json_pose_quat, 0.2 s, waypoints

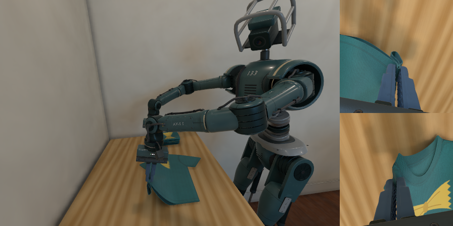R 598 -178 123, 19 0 -98, -98 0 -19, 4. L 600 218 125, 20 1 -98, 98 0 20, 5. Base. Camera 552 817 510, -7 -97 -23, -99 9 -7
{"right": {"position": [0.598, -0.178, 0.123], "rotation": [0.068, -0.703, 0.704, -0.070], "gripper": 0.004}, "left": {"position": [0.600, 0.218, 0.125], "rotation": [0.069, 0.703, 0.703, 0.077], "gripper": 0.005}, "base": [0.000, 0.000, 0.000]}

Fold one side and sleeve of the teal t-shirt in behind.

{"right": {"position": [0.603, -0.178, 0.137], "rotation": [0.079, -0.702, 0.703, -0.081], "gripper": 0.001}, "left": {"position": [0.605, 0.218, 0.139], "rotation": [0.080, 0.702, 0.702, 0.088], "gripper": 0.007}}
